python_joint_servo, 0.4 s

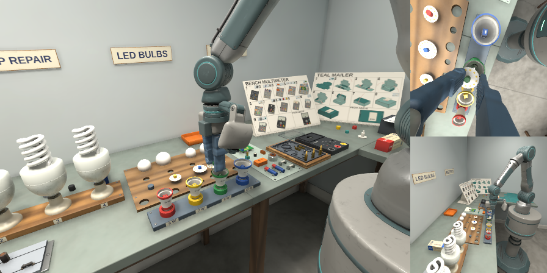R joints -35 19 124 2 39 -57, 371 248 103, -4 1 -100, -100 0 4, 28. Torso joints 136. Base. Camera -42 502 385, 82 -43 -37, -48 -87 -6
arm.servo_j([-0.614, 0.327, 2.163, 0.043, 0.677, -0.994])
arm.gripper.move(0.028)
torso.move(0.136)
base.move(0.000, 0.000, 0.000)

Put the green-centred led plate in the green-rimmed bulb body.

arm.servo_j([-0.606, 0.313, 2.200, 0.039, 0.664, -0.999])
arm.gripper.move(0.025)
